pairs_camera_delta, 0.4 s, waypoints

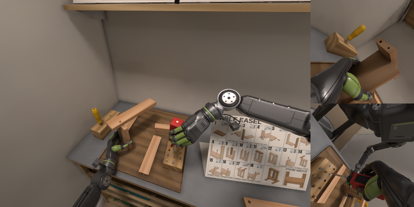R 88 127 499, -59 33 74, -47 61 -64, 36, tips 15 22 124, 22 73 125, 4 72 125, -12 71 121, -27 69 109. L -158 175 677, 74 -49 47, 67 45 -58, 82, tips 16 1 124, 21 -103 125, 4 -89 126, -12 -93 122, -27 -101 104. Base. Head -13 38. Camera 635, 0 -79 -61

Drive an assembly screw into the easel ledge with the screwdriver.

R: position x=+7 y=+10 z=+1 rotation rx=+0.0 ry=-0.1 rz=-0.1 grip=-15 thumb thumb_x=+0 thumb_y=+40 thumb_z=-16 index index_x=-2 index_y=-23 index_z=-6 middle middle_x=+0 middle_y=-12 middle_z=-3 ring ring_x=+0 ring_y=-7 ring_z=-2 little little_x=+0 little_y=-2 little_z=+0 | L: position x=+0 y=+0 z=+0 rotation rx=+0.1 ry=+0.4 rz=-0.5 grip=-15 thumb thumb_x=-2 thumb_y=-55 thumb_z=-9 index index_x=+0 index_y=+22 index_z=+4 middle middle_x=+1 middle_y=+12 middle_z=-2 ring ring_x=+1 ring_y=+9 ring_z=+0 little little_x=-1 little_y=+9 little_z=+4 | base forward=+0 left=+0 turn_left=+0.0
